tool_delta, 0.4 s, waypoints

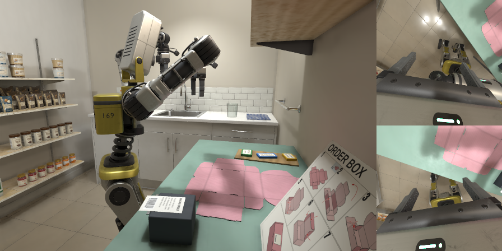R 44 57 1052, 0 100 0, 29 0 -96, 110. L -140 -32 1281, 0 100 0, 29 0 -96, 110. Base. Camera 405, 0 20 98, 100 0 0

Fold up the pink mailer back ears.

R500500500 L500500500500500500500 B514497359
